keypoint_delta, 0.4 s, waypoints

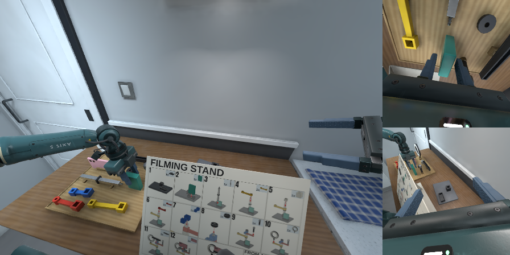R 288 181 242, -67 37 64, 61 -21 77, 110. L -243 450 338, 16 99 -4, 23 0 97, 40. Base. Camera 531, 0 53 85, 100 0 0

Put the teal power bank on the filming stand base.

R500500500 L500500500491500461509500538 B500500500
